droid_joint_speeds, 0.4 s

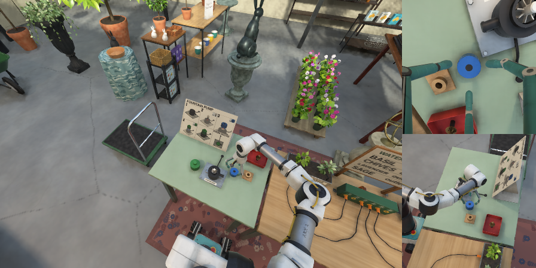R joints 84 19 -97 75 -93 80 -163, 548 12 81, 0 0 -100, 77 64 0, 74, tips 0 -43 199, 38 21 200, -38 22 200. Torso joints 452. Base. Camera 28 26 1106, 54 25 -80, 43 -90 0

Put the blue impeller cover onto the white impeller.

[-0.13, -0.02, -0.05, -0.07, -0.09, -0.14, -0.02, 0.61, 0.000, 0.008, 0.000, -0.003, -0.002, 0.000, 0.006, -0.003, 0.000, 0.000, 0.000, 0.000, 0.000]
